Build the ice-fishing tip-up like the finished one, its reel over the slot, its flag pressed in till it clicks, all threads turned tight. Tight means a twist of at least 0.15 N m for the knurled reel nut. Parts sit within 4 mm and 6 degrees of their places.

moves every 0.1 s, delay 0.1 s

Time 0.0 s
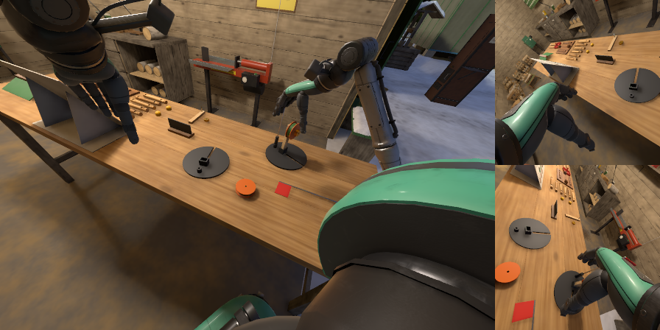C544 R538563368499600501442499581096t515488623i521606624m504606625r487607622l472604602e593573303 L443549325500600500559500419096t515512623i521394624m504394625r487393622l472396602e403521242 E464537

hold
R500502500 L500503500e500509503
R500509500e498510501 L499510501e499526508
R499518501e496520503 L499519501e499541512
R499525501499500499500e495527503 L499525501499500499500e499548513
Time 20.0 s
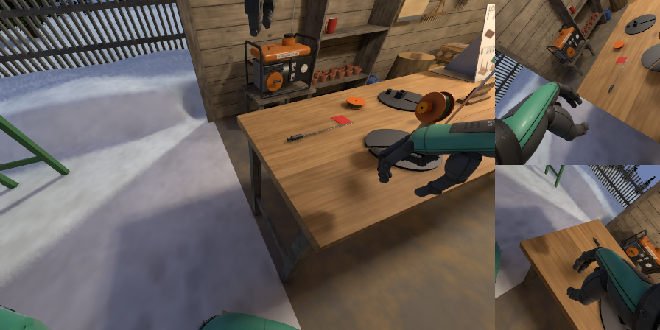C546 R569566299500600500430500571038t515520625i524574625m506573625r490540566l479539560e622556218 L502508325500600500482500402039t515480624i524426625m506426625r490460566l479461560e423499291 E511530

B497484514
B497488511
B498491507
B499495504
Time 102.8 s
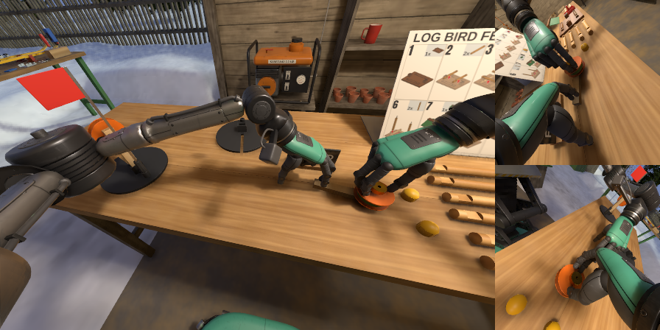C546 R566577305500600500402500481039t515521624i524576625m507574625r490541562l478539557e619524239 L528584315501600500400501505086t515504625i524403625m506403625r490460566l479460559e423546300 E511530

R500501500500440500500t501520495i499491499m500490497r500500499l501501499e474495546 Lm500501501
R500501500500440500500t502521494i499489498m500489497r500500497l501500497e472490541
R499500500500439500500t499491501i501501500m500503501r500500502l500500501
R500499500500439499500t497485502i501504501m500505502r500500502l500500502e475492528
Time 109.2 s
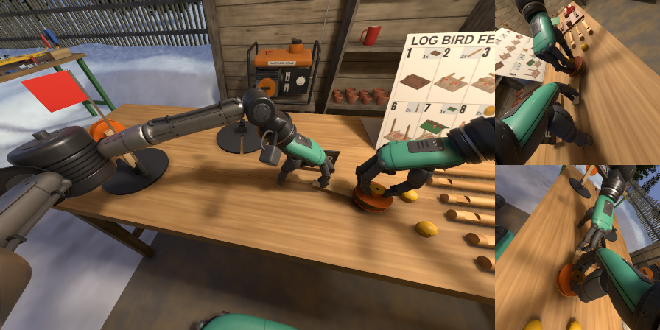C546 R567579304500600500412500547017t516534622i523565624m504566623r490540560l479540555e625528220 L528585316501600500400501505086t515504625i524403625m506404625r490460566l479460559e423546300 E511530

Lm501500501
R499502501500510500500m502481492r500501498l500501498
R499502501499524499500
R499502501499532499500t503538479i496483494m501482492
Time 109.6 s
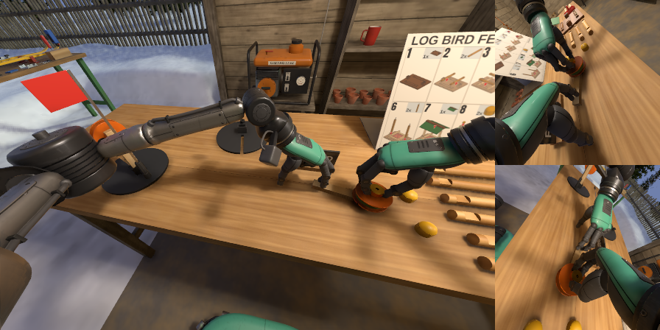C546 R567578304500600500417500556016t516534622i525565624m505564623r491540557l479540552e626528218 L528585316501600500400501505086t515504625i524403625m506404625r490460566l479460559e423546300 E511530

R499502501500534500500t504537481i496484495m500482492r499501499l500501499 Lm501499501
R500502501500535500500t504531486i497488497m500485494
R500502501500535499500t506530486r499502499
R501502501500535499500t507529487i497489497
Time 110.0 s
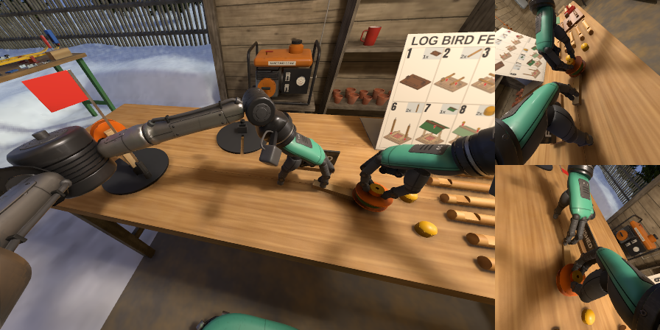C546 R566578304500600500448500585017t513533622i524565624m505566624r490541556l478541551e626530214 L528585316501600500400501505086t515504625i524403625m506403626r490460566l479460559e423546300 E511530

R502502501500535499500t508528488i497491497m501485493e499492508 Le502500502
R502502501500526500500t509527489
Rt510526489
Rt511528488i497489497m499483493 Lm500501500
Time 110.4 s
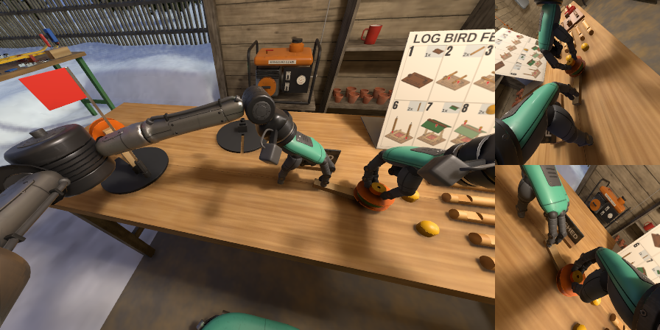C546 R566577304500600501490499599017t511534622i525564624m506567624r490543556l478542551e626527215 L528584315502600500400501505087t515504625i524403625m507402626r490460566l479460559e423545300 E511530

Rt511529487i497489496
Rt511527488m499484493
Rt505513496i498495498m500492497
R502502501499499499500t500499500i500500501m501500500
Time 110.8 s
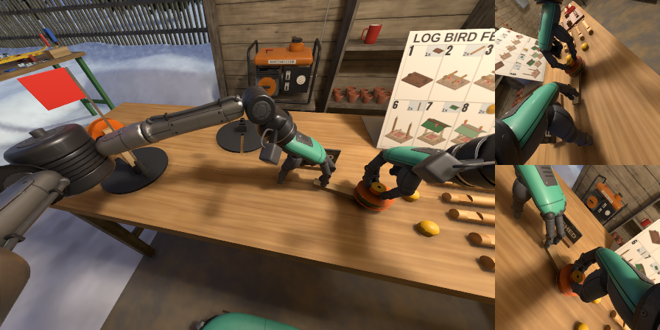C546 R566577304499600500491499600017t511534622i525565624m506567624r490543556l478542551e626527215 L528584315501600500400501505087t515504625i524403625m506402625r490460566l479460559e423545300 E511530

R502502501499491500500t500499500i500501500m501501500
R502502501500482500500t500498500i500502500m501501500
R502502501500473500500t500499500i500503500m500502500
R501502501499465501500t499497499i500505500m500504500
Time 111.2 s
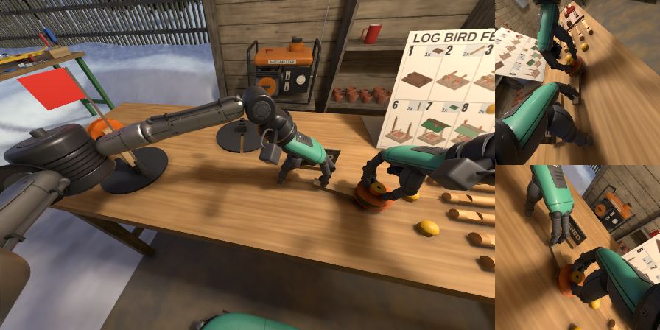C546 R566577304500600500474500596022t512530623i525566624m507568624r490543556l478542551e626528214 L528584315501600500400501505086t515504625i524403625m506403625r490460566l479460559e423545300 E511530

R501502501499461501500t501491501i499508501m500507501r500500503l500498504
R500502500500461501500t503490501i499509501m500508501r500499504l500499503
R499502500500472501500t503493501i499509501m500508501r500498507l501498506
R499502501500487501500t502498501i499507501m500506501r500499504
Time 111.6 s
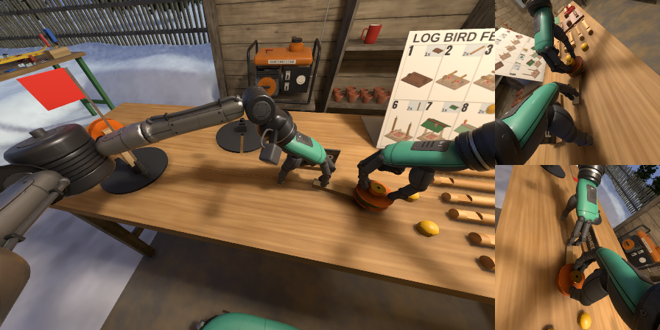C546 R566577304500600500428500570037t513522624i524573625m506574625r490542559l478540554e626528215 L528584315501600500400501505086t515504625i524403625m506403625r490460566l479460559e423545300 E511530

Rm500505501r500501504l500500503
Rt501500501i500505501m500504501r500499504l500500503
Rt501502500i501496500m500495500
R500503501t501508500i501489500m500489500
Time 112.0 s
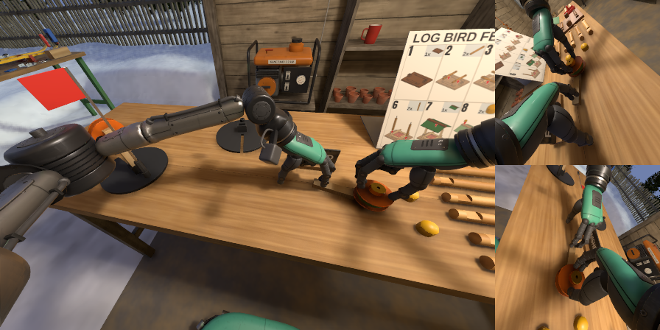C546 R566577304500600500424500566042t514520624i523577626m506578625r490541565l478539559e626528216 L528584315501600500400501505086t515504625i524403625m506403625r490460566l479460559e423545300 E511530

R500504502t501511500i501488500m500488500
Rt500508500m500492500
Rt502521494i498489497m500491497r500501498l501500499
Rt504538483i497481493m499483492r500500497l501500497 Lm501500501
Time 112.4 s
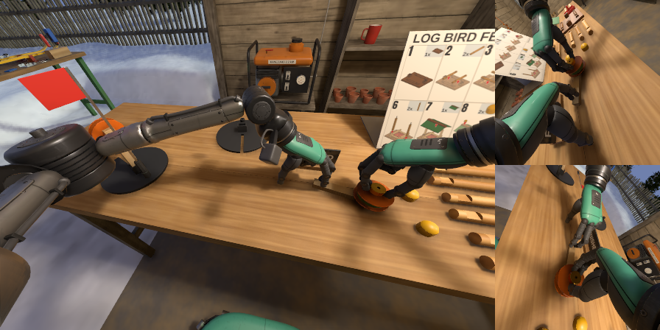C546 R567577305500600500425500566024t515527625i524566626m506566625r490540566l478539560e626528217 L528584315501600500400501505086t515504625i524403625m506403625r490460566l479460559e423545300 E511530

Rt507547474i496475490m499478489
R499504501m499480490r500500497l501500497
Rt507544475r500500497l501501498
R499504500499510500500t506541478i498479492m497482492l501501498
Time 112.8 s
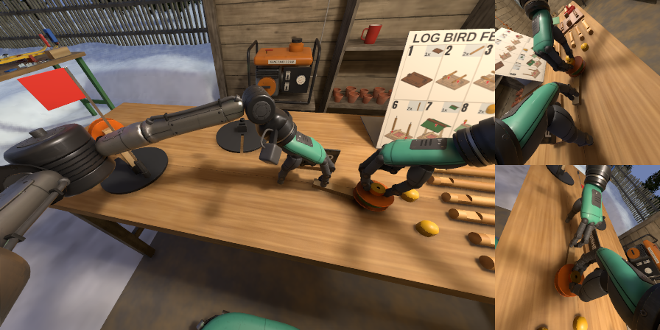C546 R567577305500600500425500566017t515531624i523564625m508563624r490540562l479539556e626528217 L528584315501600500400501505086t515504625i524403625m506403625r490460566l479460559e423545300 E511530

R499503500499524500500t505536483i498482494m498485494r500500497l500500498
R500503500500533499500t505529487i499486495m499488495l500500498e502501490 Lm500499501
R500503500500536499500t507523492i498490497m499491497r500501497l500500498
R501502501500537499500t510516495i499494498m499493497r500501497l500501498
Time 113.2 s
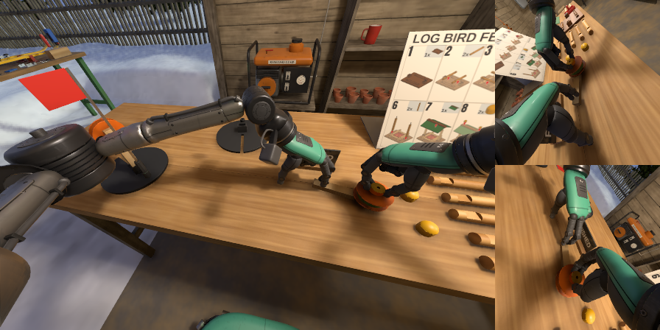C546 R566578304500600500451500587017t508532623i524563624m507565625r490540559l479540554e626529214 L528584315501600500400501505087t515504625i524403625m506402626r490460566l479460559e423546300 E511530

R501502501500536499500t513511497i498497499m499494498l500501498
R501502501500526500500t514509498i498498499m499495498r500501498
R501501501500513500500t515513497i498495499m500493498l500501499
Rt516521493i497491497m500490496r500502500
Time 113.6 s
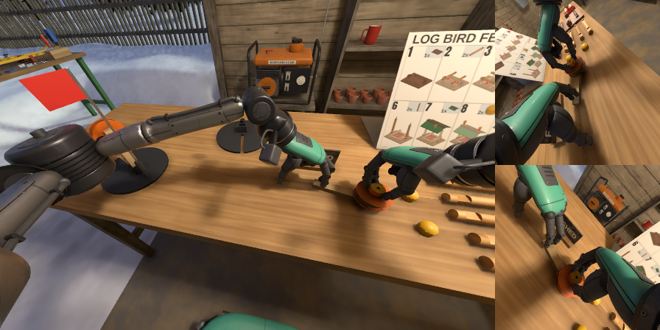C546 R566578304500600501491499600018t508531623i525565625m506564624r490541556l478541551e626528215 L528584315501600500400501505086t515504625i524403625m506403626r490460566l479460559e423546300 E511530

Rt514532487i497484495m500489495
Rt512529488m499492497r499501500
R497502500499499500500t505513496i499493498m500498499r500500499 Lm501498500
R498502500499497500500t499498500i501500500m500503501r500499500
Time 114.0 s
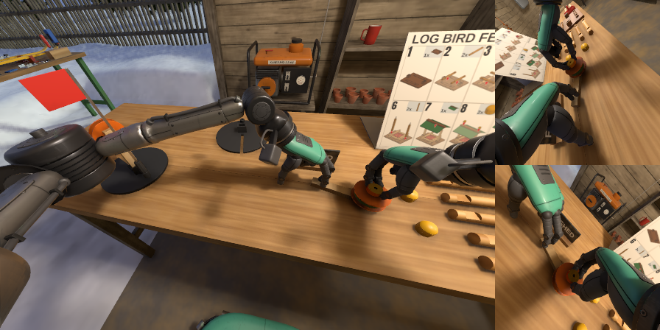C546 R567578304500600501492499600013t513533623i524565625m506557622r490543556l478542551e626528216 L528584315501600500400501505087t515504625i524403625m506402626r490460566l479460559e423546300 E511530

R499502500499496500500t498497500i500501500m501505501
R499502500499496500500t499497500i500502500m500505501
R500502500499491500500t499497500i500502500m500504501 L499501500
R500502500499484500500t500495500i500504500m500504500 L499497500
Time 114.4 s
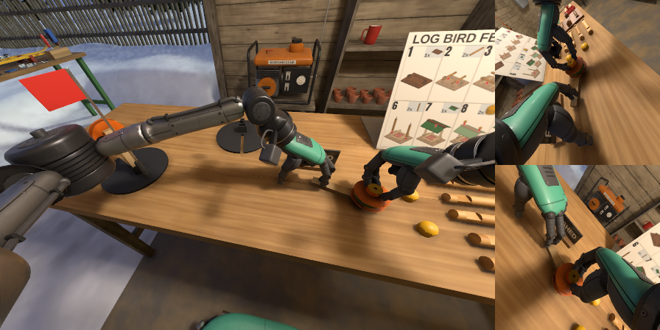C546 R566578304500600500487500599020t511529623i524567625m506562623r490542557l478542551e626528215 L528584315501600500400501505087t515504625i524403625m507402625r490460566l479460559e423546300 E511530

R500502500499472501500t502491501i500509501m500509502r500498503l500498504 L495491500
R499502500499460501500t503491501i500510501m500509502r500499506l500499503e501499499 L489485500m500501500
R499502500500454501500t503494501i500510501l501498506 L479485500m499501500
R499503500500452501500i501509501m500503501r500500503l501500503 L470489500
